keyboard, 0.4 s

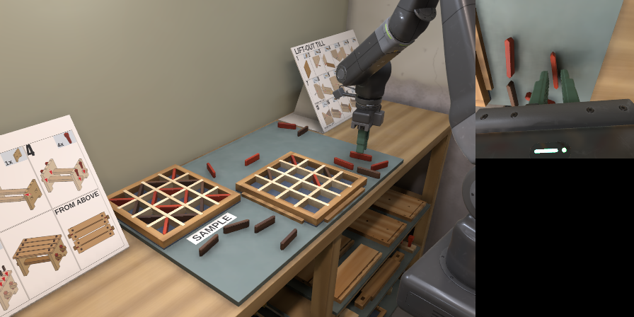R 348 524 1085, 0 100 0, 52 0 85, 18. Base. Camera 575, -1 46 89, 100 1 0

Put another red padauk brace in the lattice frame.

> f20
